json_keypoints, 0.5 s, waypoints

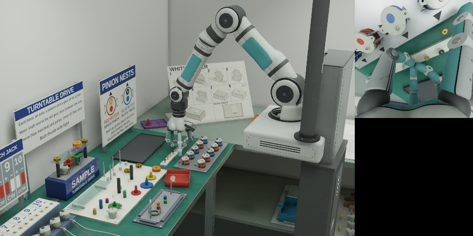R 540 -9 20, 0 0 -100, 98 21 0, 5, tips 0 -10 133, 108 -35 134, 7 9 133, -7 8 133, -109 -35 133. Camera -348 1736 885, 43 -83 -35, -89 -46 0
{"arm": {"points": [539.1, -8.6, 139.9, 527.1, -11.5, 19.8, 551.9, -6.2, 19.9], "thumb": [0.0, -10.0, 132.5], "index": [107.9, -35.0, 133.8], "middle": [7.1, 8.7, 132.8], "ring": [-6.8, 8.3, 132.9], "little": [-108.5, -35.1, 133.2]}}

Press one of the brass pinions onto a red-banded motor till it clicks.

{"arm": {"points": [539.0, -8.3, 147.0, 529.6, -10.7, 27.0, 549.2, -6.5, 27.1], "thumb": [0.0, -7.6, 130.6], "index": [101.3, -32.8, 138.5], "middle": [5.1, 6.6, 130.7], "ring": [-4.7, 6.4, 131.0], "little": [-106.1, -34.8, 134.6]}}
